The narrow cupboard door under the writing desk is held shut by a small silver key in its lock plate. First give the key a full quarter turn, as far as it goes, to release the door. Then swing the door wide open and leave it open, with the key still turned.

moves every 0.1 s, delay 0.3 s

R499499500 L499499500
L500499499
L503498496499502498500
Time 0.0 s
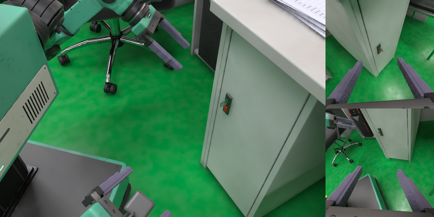C550 R491616307529563572567541438080e419620242 L512631406571567479474498403080e412635425

L507497491498504495500e499499500
L512496484497506493500e497498503
L515495479496508490500e498497503
L518494474494509487500e497497502
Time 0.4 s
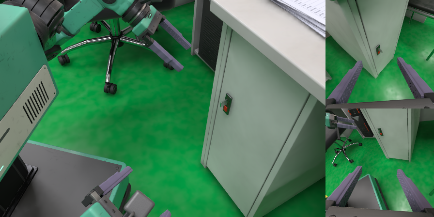C550 R491616307529563572567541438080e419620241 L513631405572565477472497404080e413635425

L519492471492508485500e496496502
L519492471491507484500e496495502
L519493473490505483500e496495502
L518496478489501484500e495495503
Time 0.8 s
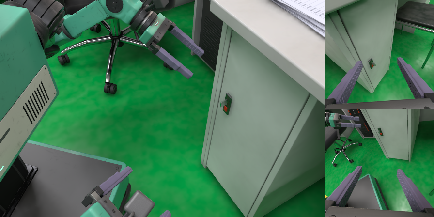C550 R491616307529563572567541438080e419620241 L520629395578552465461496408080e412634427

L515499484489497485500e495494503
L512504491490494487500e494494503
L509511499491490489500e494494503
L506519506493487492500e494494503
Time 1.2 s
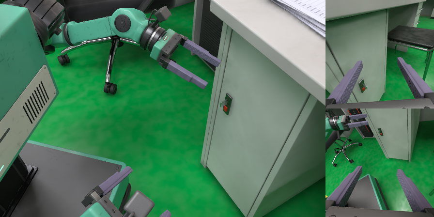C550 R491616307529563572567541438080e419620241 L528627385585527456456493411080e411632428

L501525512495485494500e495494503
L496528516498484497500e495494503
L492529518500484499500e495495502
L489532520502484502500e496495502
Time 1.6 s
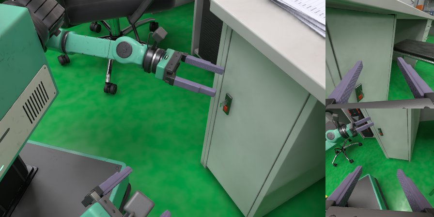C550 R491616307529563572567541438080e419620241 L532634385594510468469488406080e408629429

L487528517503486502500e497496501
L488522515503489503500e497497501
L490517512503492502500e498498500
L493510507502495501500e499499500
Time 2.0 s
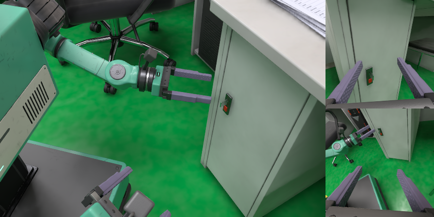C550 R491616307529563572567541438080e419620241 L528647392599510490491489401080e406627431

L497503503
hold
hold
hold
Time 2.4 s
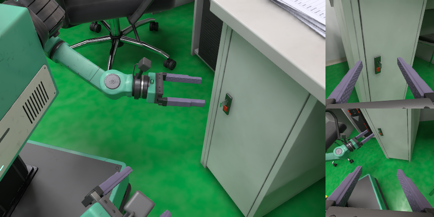C550 R491616307529563572567541438080e419620241 L524653396599513500501493400080e406626431

hold
hold
L499498500
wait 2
L502504498501496499460
L506510496502491498460
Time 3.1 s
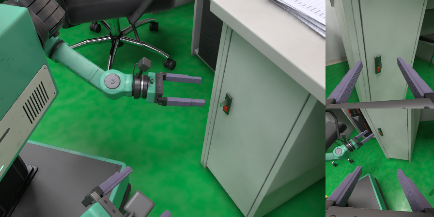C550 R491616307529563572567541438080e419620241 L524653397599513500501492400080e406625432

L510515495502487498460
L512517495503485497464
L514517496504484497500
L517515498504484497500
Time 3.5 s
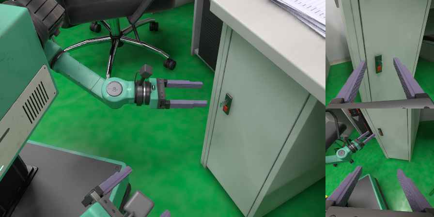C550 R491616307529563572567541438080e419620241 L526656395599511509510494401047e406630427

L518512501503484497500
L518509504503485497494
L516505505502487497500
L514503506502490498500
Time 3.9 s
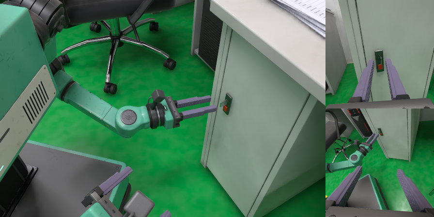C550 R491616306529563572567541438080e419620241 L533663394594505533533499406026e414644411

L511501506501494499500
L508500505
hold
L501499501
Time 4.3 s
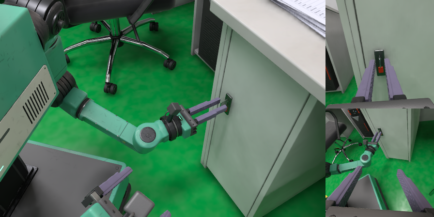C550 R491616306529563572567541438080e419620241 L540665396587500549549500413020e424649399

hold
L500499501500500500480
hold
hold
hold
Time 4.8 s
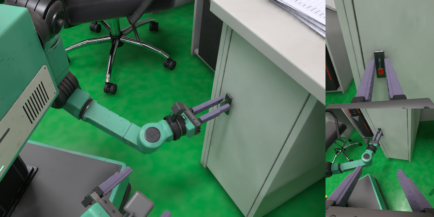C550 R491616306529563572567541438080e419620241 L542665397587500550550500413020e427650398

hold
hold
L499500500480500489500
L500500500461500479500
L500500500453500474500
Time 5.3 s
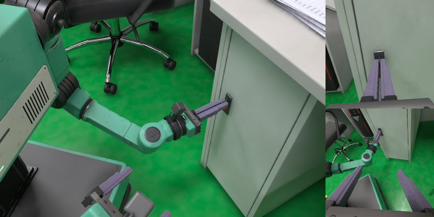C550 R491616306529563572567541438080e419620241 L542665397587500549549500413003e427650398

L500500500452500474500
L499500500452500473500
L499500500452500473500
L499500501452501473500
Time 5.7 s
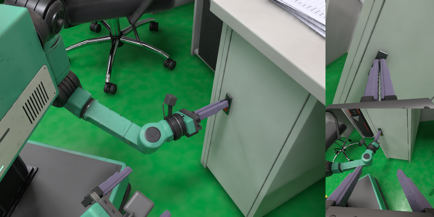C550 R491616306529563572567541438080e419620241 L542665397587500550541443429003e427650399

L499500500455501475500
L496500499471500484500
L494501498
L494501498497501499500
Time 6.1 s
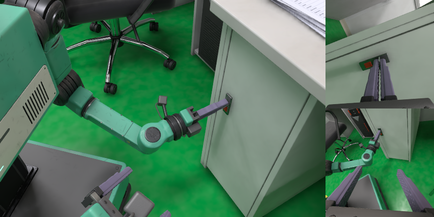C550 R491616306529563572567541438080e419620241 L542665397587500550508401486003e428649401

hold
hold
L497500500504501502500
L500499501512500506500
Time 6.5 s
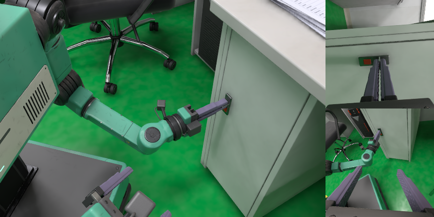C550 R491616307529563572567541438080e419620241 L542665397587500550499400502003e428649401

L500499501527500515500
L500499501542500523500
L499499501549500527500
L498499500547499526500
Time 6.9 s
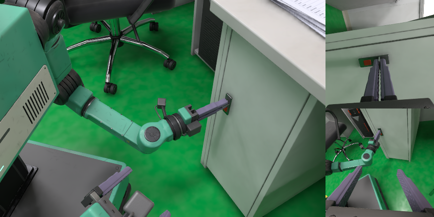C550 R491616307529563572567541438080e419620241 L542665397587500549505401491003e428649401

L494499497533496518500
L489498494516493509500
L486498491505491503500
L487498491497491498500
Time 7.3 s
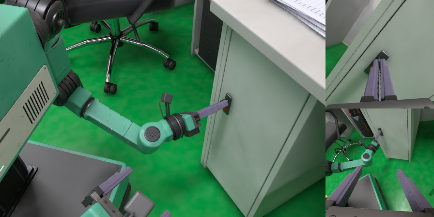C550 R491616306529563572567541438080e419620241 L542665397587501550538434435003e427649400

L492498495480495486500
L497498499464499473500
L499499500456500467500
L499499500456500468500
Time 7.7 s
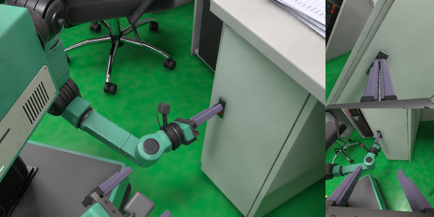C550 R491616306529563572567541438080e419620241 L537665393580500560547437438003e428650393

L499499500467500475500
L497499499479500484500
L492499494489500492500
L487499487496503497500e489499497
